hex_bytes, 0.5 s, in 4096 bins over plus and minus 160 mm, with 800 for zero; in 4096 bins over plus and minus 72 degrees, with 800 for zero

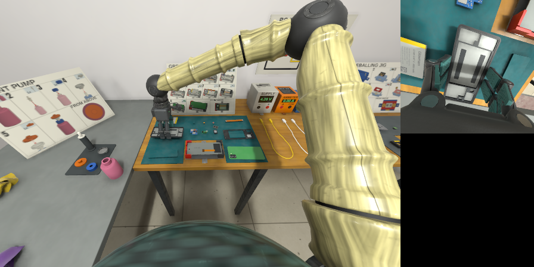R -167 453 509, 0 100 0, -2 0 -100, 74. Head -3 43. Camera 1321, 0 68 73, 100 0 0

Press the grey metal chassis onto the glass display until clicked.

C73A3D7438008017F26C6800800
